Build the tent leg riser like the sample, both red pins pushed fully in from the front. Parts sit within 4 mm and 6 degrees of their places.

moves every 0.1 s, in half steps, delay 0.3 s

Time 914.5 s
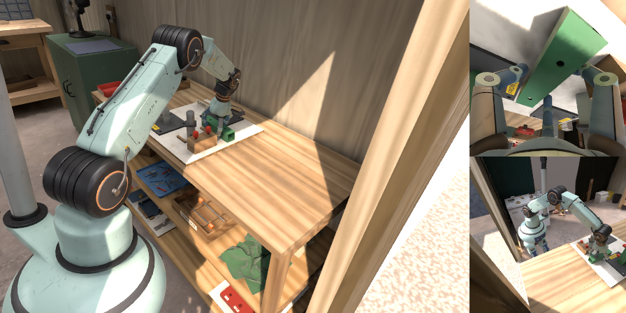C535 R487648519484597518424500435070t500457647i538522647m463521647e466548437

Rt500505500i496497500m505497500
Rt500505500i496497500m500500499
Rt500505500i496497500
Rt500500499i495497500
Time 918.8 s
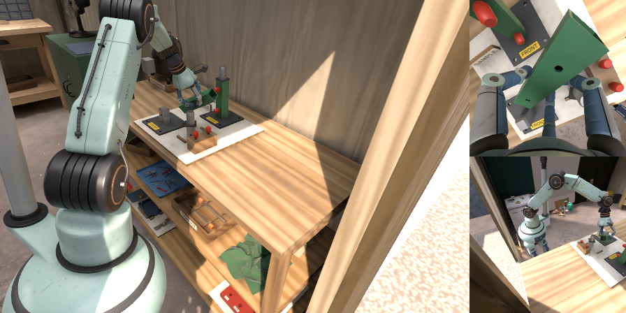C535 R465620524542589520478531408037t500464647i514516643m484515643e438531431

R444468508498464454500i495484494
R446474508498466454500
R444478510500466456500
R444482510500466456500
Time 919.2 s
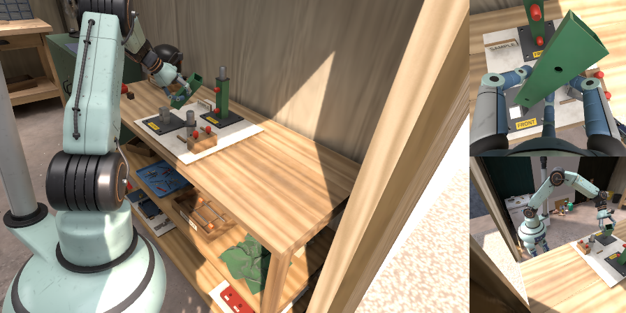C535 R454612526561572533514532406037t500464647i513515643m483514643e429528429

R446486510500468454500i496483495m504490497
R446492510500468454500
R448496512502470456500
R462510508502478468500
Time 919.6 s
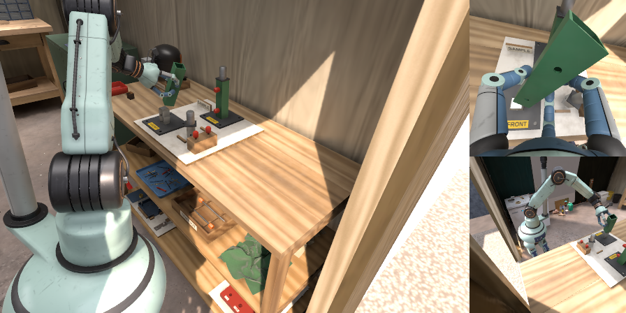C535 R442606528571549550546521414036t500463647i513515643m483514643e421528428

R476520504502486480500i498483495m504491497
R490516502
hold
hold
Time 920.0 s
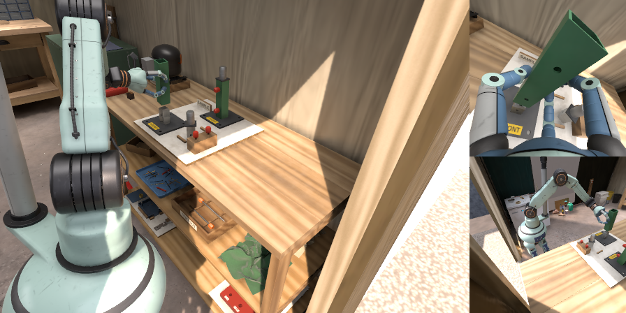C535 R431606531571527565567503426036t500463647i513515643m482513643e414532431

Rt500521493m503491497
hold
Ri499482495m502491497
R500500500498498500500
R500502502494498500500
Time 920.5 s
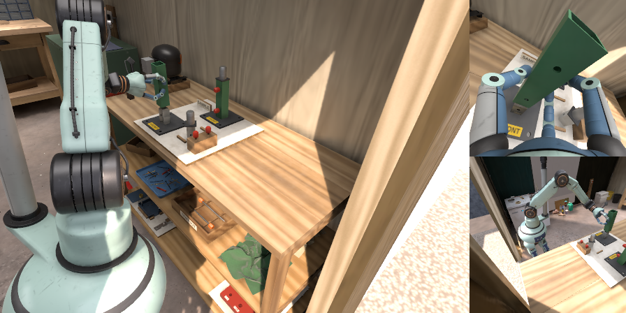C535 R430608532570524567569501427036t500463647i513514643m482513643e413534432

R502504504492498500500
R502504504494498500500i500482496m501492499
R502508502496498500500
R502514500
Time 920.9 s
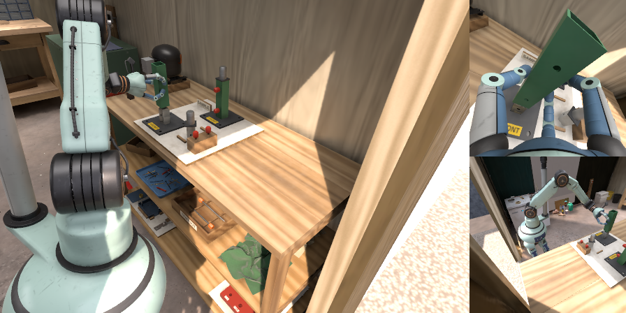C535 R430609532570526567569499428036t500462647i513514643m482513643e414534432

R500522500
R500526500
R500534498
R500540498
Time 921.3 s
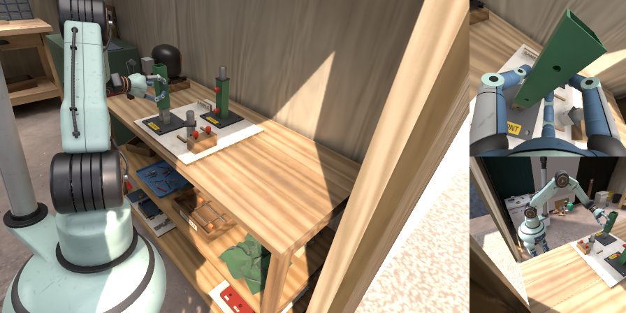C535 R431611533569528567570497429037t500462647i514514643m482513643e414535433

R500544498m500491498
R500544500
R498538500
R498528498
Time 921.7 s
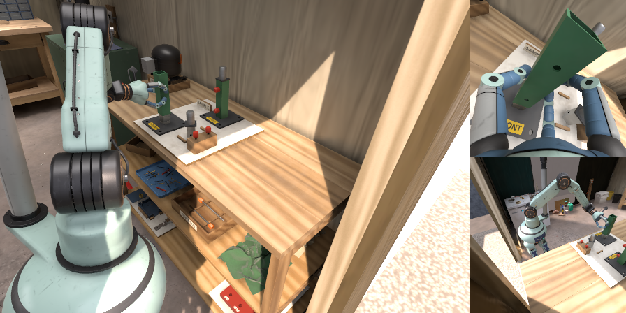C535 R431619533569528567570497429037t500462647i514514644m482513643e413539436

R500518498
hold
hold
Rm499491499
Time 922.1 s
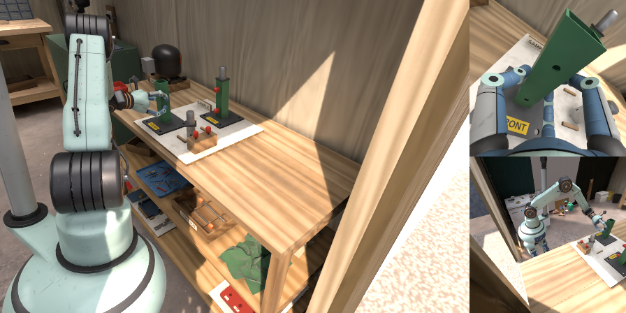C535 R431628533569528567570497429037t500462647i514513644m482513643e411545440

R498498498
hold
hold
hold
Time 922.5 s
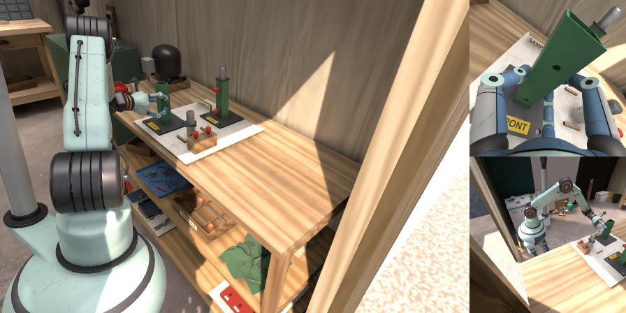C535 R431629533569528567570497429037t500462647i514513644m482513643e411545440

hold
R498498498500500500500t500512497i498494498m500496499
Rt500499500i499500500m501500500
Rt500498500i502501500m498501500
R500500500t500496500i505501500m496502500
Rt500491499i518507501m486507501
Rt500490499i525510502m481509502
Rt500496499i524508502m485507502
